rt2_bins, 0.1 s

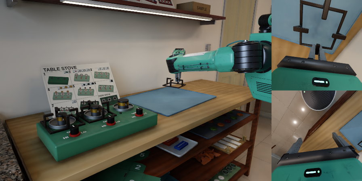R 342 -200 295, 0 0 -100, 28 96 0, 110. L 762 119 86, 1 0 -100, 85 53 1, 11. Base. Camera -522 961 381, 91 -35 -24, -36 -93 0

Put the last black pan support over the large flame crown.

0 128 128 128 128 128 128 0 118 144 133 128 128 136 255 128 128 128
